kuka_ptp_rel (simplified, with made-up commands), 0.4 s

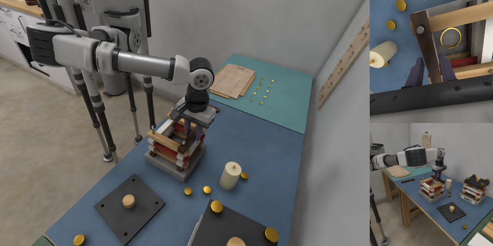R joints 60 105 -92 111 -76 82 122, 704 -30 164, 0 0 -100, -95 -31 -1, 31. Torso joints 652. Base. Camera 985 -347 613, -52 51 -69, 66 75 6

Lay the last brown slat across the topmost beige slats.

PTP_REL {A1 -0.18, A2 2.22, A3 5.68, A4 1.12, A5 3.85, A6 4.09, A7 -3.24}
